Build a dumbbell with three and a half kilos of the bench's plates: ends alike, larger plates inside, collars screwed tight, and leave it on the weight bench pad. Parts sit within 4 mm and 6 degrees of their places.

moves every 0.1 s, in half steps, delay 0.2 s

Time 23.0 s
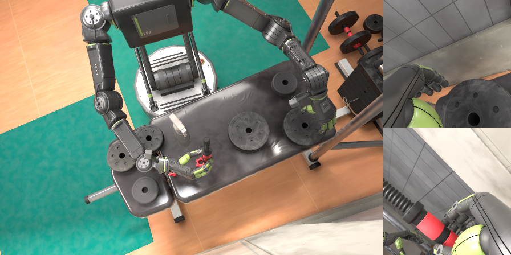C571 R486765310584500554553487416021t516529624i522566625m504564625r488563622l472563610e387769368 L587787349493599508438489578086t515504624i521403625m504403625r488402622l472402606e552761434

R497502505504502497500
hold
hold
R496512504497500496500
R494526504496502494500
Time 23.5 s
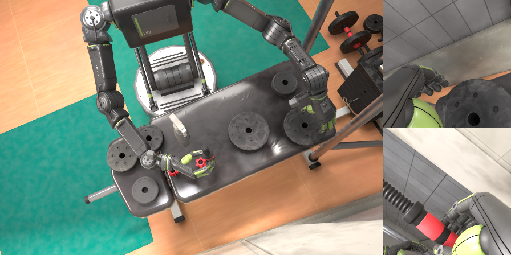C571 R487767310587490548548493412021t516529624i522566625m504564625r488563622l472563610e386774370 L587787349493599508438489578086t515504624i521403625m504403625r488402622l472402606e552761434

R495534506496502494500e551510515
R495528506496500494500e552504513
R498518508e542492506
R496510507i498476490l501498499e528488498
Re521488497
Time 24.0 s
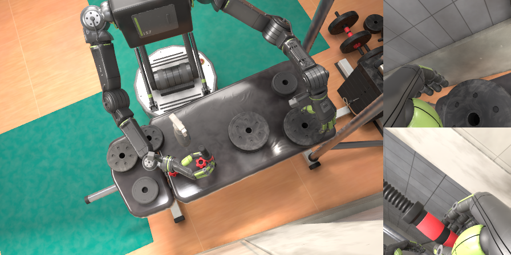C571 R487773310587487548547488412021t516529624i522566625m504564625r488563622l472563610e392778373 L587787349493599508438489578086t515504624i521403625m504403625r488402622l472402606e552761434

hold
Rt499531487i498481493m501490496r500495498
R496510504t499511497i499494498m500496499r500498500l500499500
Rt500499500i501501500m500501500r500501500l500501500
Rt500497500i501503500m500503500r500503500l500504500
Rt499496500i501505500m500505500r500505500l500504500
R494502504500502500500t498488500i500512500m500512500r500512500l499515500
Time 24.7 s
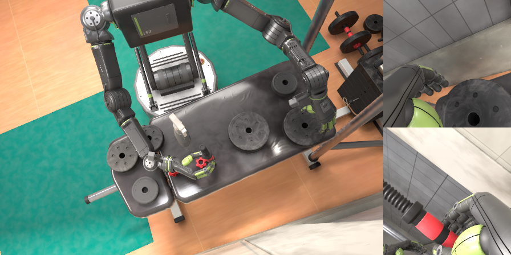C571 R487773310586486548547487413023t517528624i521567625m504565625r488563622l473562609e393778373 L587787349493599508438489578086t515504624i521403625m504403625r488402622l472402606e552761433

Rt499490500i499508500m500509500r500511500l500513500
Rt499494500i499503500l500510500
hold
Rt500501500
hold
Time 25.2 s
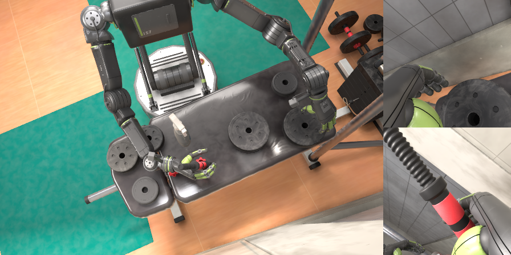C571 R487774310587487548546488412045t515517624i521577625m504576625r488576622l473578609e392778373 L587787349493599508438489578086t515504624i521403625m504403625r488402622l472402606e552761434

hold
R499496506
R506492510501500507500
R515486514503500513500t499500500
R517482515503500515500
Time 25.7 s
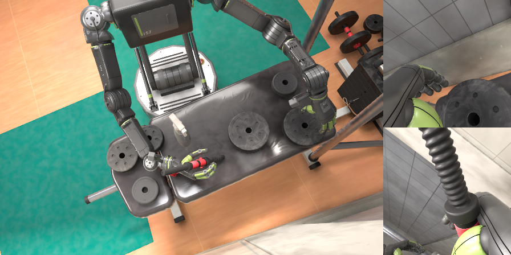C571 R487774310587486548546488412044t515517624i521576625m504576625r488577622l473579609e392778373 L587787349493599508438489578086t515504624i521403625m504403625r488402622l472402606e552761434

R517484515503500517500t499500501
R517484515503500517500
R517484515502500514500
R510488512502500510500
R500494504
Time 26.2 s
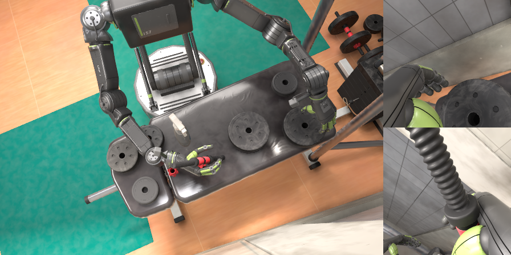C571 R492771313588497548548497412044t514517625i521576625m504576625r488577622l473579609e388776371 L587787349493599508438489578086t515504624i521403625m504403625r488402622l472402606e552761434

hold
hold
Rt501501499
Rt499492499i500492500m500492500r500494500l500493500
Rt497477499i501491501m499491502r498490502l499484500
Rt497481500i501482496m500483494r499482495l500483499
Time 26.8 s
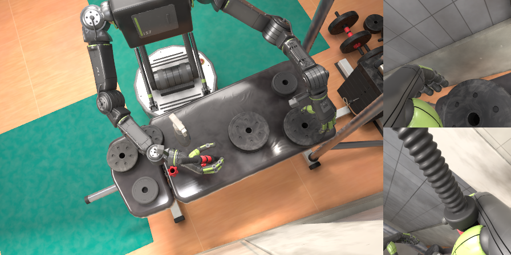C571 R494770314588500548548500412044t515518625i521576625m504576625r488577622l473579609e387774370 L587787349493599508438489578086t515504624i521403625m504403625r488402622l472402606e552761434

Ri500482495m501483493r500482494l502484497
Ri499482494m501483492r502483493l504485496
Ri498484492m501485490r502485491l505486494
Rt500501500i498484491m500486490r502485491l505487493
Ri499486491m500487489r502486490l505488492
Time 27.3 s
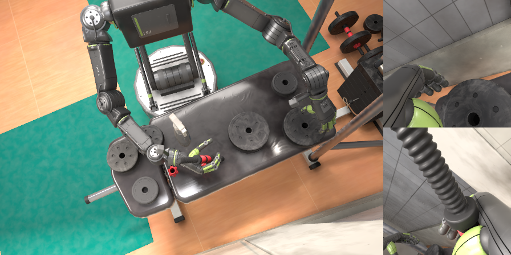C571 R494770314588500548548500412041t512497624i521553621m505554619r487554617l474555607e387774370 L587787349493599508438489578086t515504624i521403625m504403625r488402622l472402606e552761434

Ri499491492m499488488r501488489l504489491
Rt500500499i499495494m501489487r500488488l504489491
Rt500496499i499497495m501490486r502490487l504492492
Rt499494499i500498495m501493488r502491487
Rt496497499i500498495m500497491r502493488
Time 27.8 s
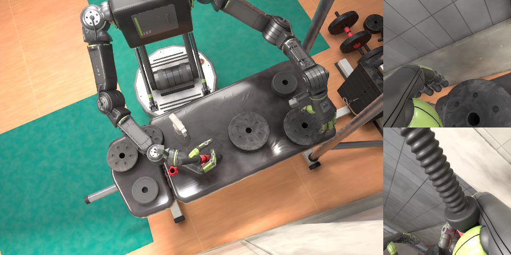C571 R494770314588500548548500412020t512498624i519533607m505533600r490533601l480537596e387774370 L587787349493599508438489578086t515504624i521403625m504403625r488402622l472402606e552761434

Rt498508500i500499495m500500493r501496490
Rt503520501i500499495m500501494r500499492
Ri500499495m500501495r500500494
Rt503509501i500499494m500502494r500500494l503497496
Rt500501501i500499495m500502495r500500493
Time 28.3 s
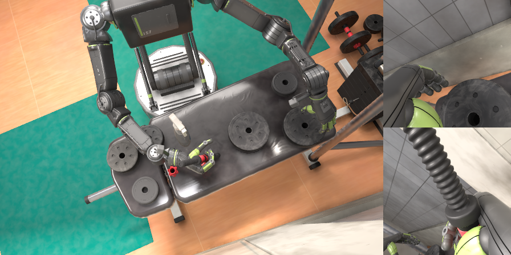C571 R494770314588499548548500412012t511501624i519530599m506527585r492523584l480534593e387774370 L587787349493599508438489578086t515504624i521403625m504403625r488402622l472402606e552761434

Ri500500495m500502495r500500492
Rt499499500i500500495m500502495r500499492
hold
Ri500500495m500502495r500501494
Ri500501495m500502495
Ri500501495
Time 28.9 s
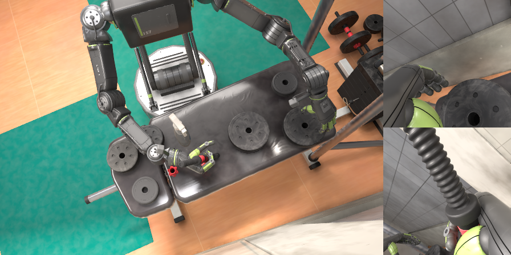C571 R494769314588499548548500412007t513508625i519529589m506530577r492524580l481533592e387774370 L587787349493599508438489578086t515504624i521403625m504403625r488402622l472402606e552761434

Ri500501495
Ri500501495m499501495
R495500502i500501495
R496480503
R496460503494500504500i500502495l503497496
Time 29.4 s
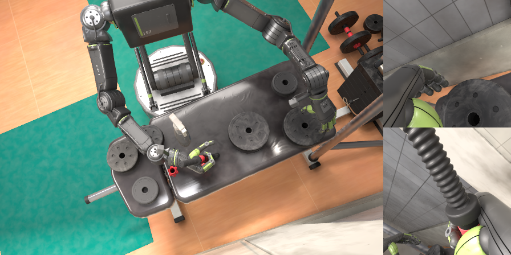C571 R494769314588498548548501412008t513508624i519531580m505531577r492525580l481533592e387774370 L587787349493599508438489578086t515504624i521403625m504403625r488402622l472402606e552761434

R495458502483500507500t500503500l503496495
R494468504474500511500t500508500i501502496r500500498e506460483
R493476505469500513500t500509500i501503496m500501498l502498497e508464484
R493480505466498514500t500509499i501503496m500502497l502498496e511464488
R493484505465498516500t500508499i500503496
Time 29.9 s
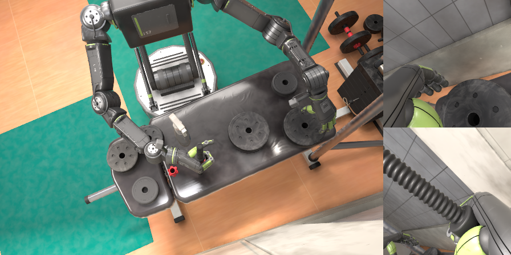C571 R494762314587511547548492413005t512512624i519534574m505532572r492525573l482529587e384769367 L586787349493599508438489578086t515504624i521403625m504403625r488402622l472402606e552761434

R491484504467498517500t501508498i500502495m500501496
R487486507467498517500t501509498i500502495m500501497l502499498
R486486506467498517500t501508498i500502494m500502496l502497496
R486488506467496517500t501506498l501496494
R486488506468496519500
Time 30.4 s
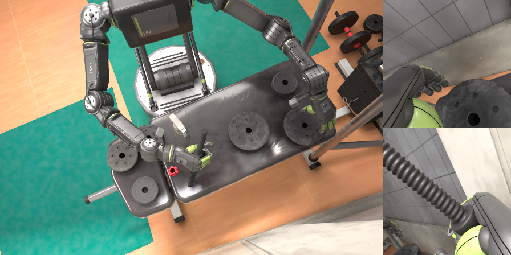C571 R492759315583537541552473419000t513525622i519536571m505533571r492525573l482527583e380762364 L587787349493599508438489578086t515504624i521403625m504403625r488402622l472402606e552761434

R485490508468496519500
R482492509468498519500
R482494509469498520500
R483492507471498521500t500504498l501498496
R485494508470498523500t500507497l500497494e505454494
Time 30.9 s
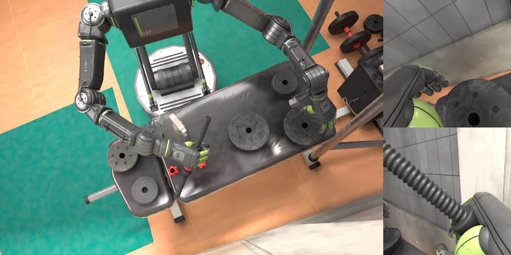C571 R488758316573562528560460431000t514530621i519536571m505533570r492525573l481523578e375754362 L587787349493599508438489578086t515504624i521403625m504403625r488402622l472402606e552761434

R484496510472500524500t500508496l500497494e505452494
R488496510474502525500t501507497l500498495e514450494
R493498510475504528500l499498496e521444495
R502496510477510527500t501503498l499498496e528436498
R511496510480516526500
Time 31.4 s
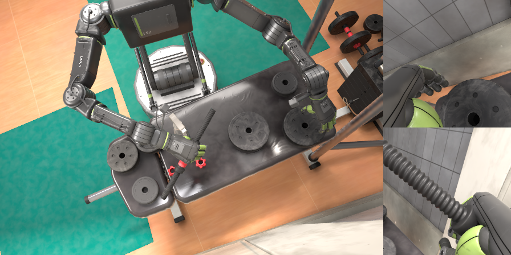C571 R485758316557581510570458442000t514538617i519536571m505533570r492525573l480520572e370742361 L587787349493599508438489578086t515504624i521403625m504403625r488402622l472402606e552761434

R520496510485524521500
R523494507488528519500
R524496506494528512500
R521494504495526506500
R510498503496516503500
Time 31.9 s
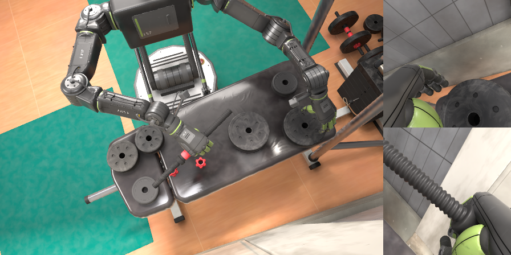C571 R489758317539591489566464434000t515540615i519536571m505533570r492525573l480518569e376725362 L587787349493599508438489578086t515504624i521403625m504403625r488402622l472402606e552762433

hold
R495500502
hold
hold
hold
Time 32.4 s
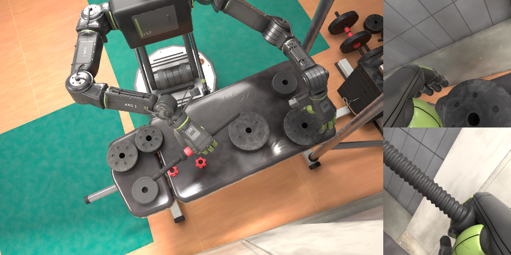C571 R491757317537592484560463429000t515540615i519536571m505533570r492525573l480518569e381723362 L586787349493599508438489578086t515504624i521403625m504403625r488402622l472402606e552762433

hold
R496502504
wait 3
R516494517505498494500
R539486533513496487500
R560482550516494481500
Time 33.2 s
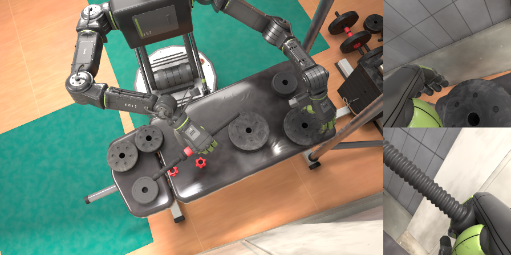C571 R491757317537592484560463429000t515540615i519536571m505533570r492525573l480518569e381723362 L587787349493599508438489578086t515504624i521403625m504403625r488402622l472402606e552762433

R570480560519494476500
R570478565521494472500e563522505
R565478567522494471500e560522506
R555480568522494471500e551526506
R545484570522494471500e545538505
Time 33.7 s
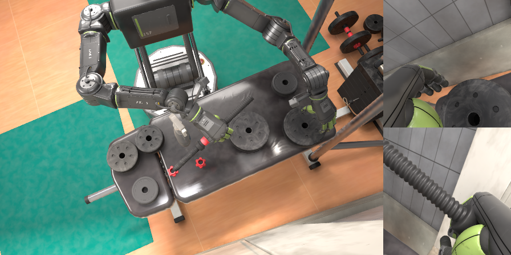C571 R509752330554584501557464426000t515540615i519536571m505533570r492525573l480518569e390727362 L587787349493599508438489578086t515504624i521403625m504403625r488402622l472402606e552762433

R533486568523496469500e529548504
R519490568523498469500
R502494566522498471500
R491500563522500471500
R480504557522502471500
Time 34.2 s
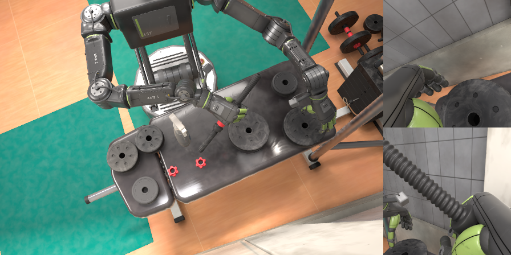C571 R522747348576562519549465420000t515540615i519536571m505533570r492525573l480518569e394739362 L587787349493599508438489578086t515504624i521403625m504403625r488402622l472402606e552762433

R470508554522502471500
R464514549523502472500
R462518544523502472500
R462524535523504473500
R465528529524504474500
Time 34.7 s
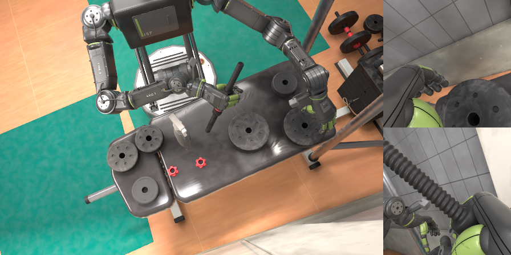C571 R517746363590533528538470412000t515540615i519536571m505533570r492525573l480518569e390766366 L587787349493599508438489578086t515504624i521403625m504403625r488402622l472402606e552762433

R470532523524504474500
R478536518524504474500e507580571
R487536512519502480500e509558561
R494536508513502487500e512538547
R496538504
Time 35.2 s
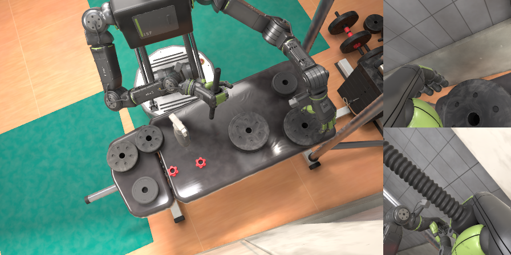C571 R509753370596502528528483405000t515540615i519536571m505533570r492525573l479518569e387794383 L587787349493599508438489578086t515504624i521403625m504403625r488402622l472402606e552762433

R496534503
R497522501
hold
hold
hold
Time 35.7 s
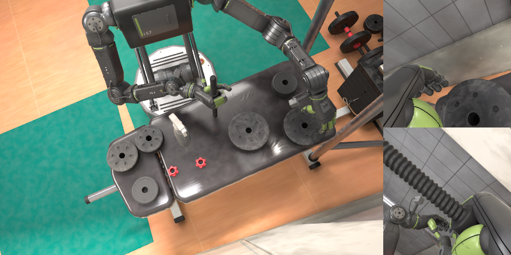C571 R508760370596495527526487404000t515540615i519536571m505533570r492525573l480518569e386801392 L586787349493599508438489578086t515504624i521403625m504403625r488402622l472402606e552762433

Rt498485502i500498505m500501510r499505513l501504511
Rt496467506i501499506m501503512l502506512
Rt498464507i501500507m501503512r499505513l503507512
Rt499472505i501500508m500502510l501508510
R497500501501500498500t500490502i500498505m500499506l499507506
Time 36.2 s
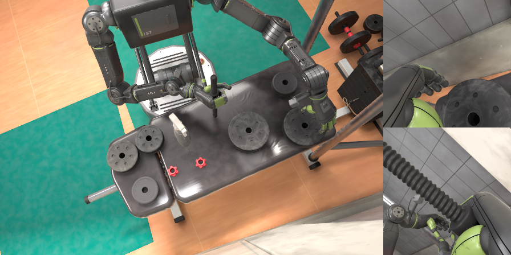C571 R508761370596496527526487404000t513526618i520534575m505534578r491529583l481521578e386801392 L587787349493599508438489578086t515504624i521403625m504403625r488402622l472402606e552762433

Rt500499501i499497504m500498505r500500501l499506502
Rt500503501i499497503m500498504l500505500
Ri499498504l500503498
Ri500499505l500502498
Ri500500506m500500501
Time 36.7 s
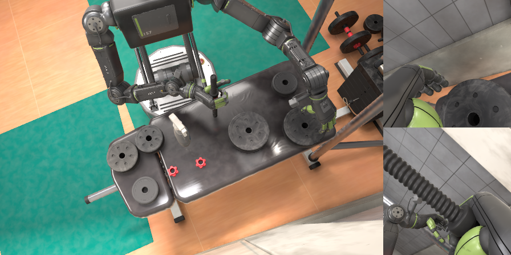C571 R508761370596495527526487404015t512502623i520532583m506534589r491531590l480531585e386801392 L586787349493599508438489578086t515504624i521403625m504403625r488402622l472402606e552762433

Ri500500505
Ri500500504
R496504503
R496514503
R497526501
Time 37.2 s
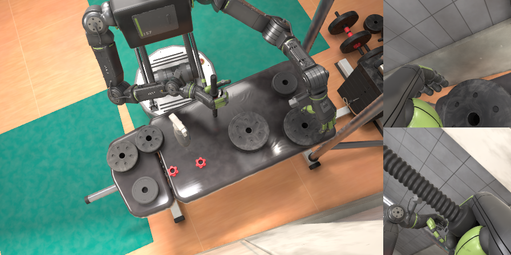C571 R508761370596495527526487404014t512504624i519531591m506534591r491531590l480533583e386801392 L587787349493599508438489578086t515504624i521403625m504403625r488402622l472402606e552762433

R497530501
R497528501
R497518501
hold
hold
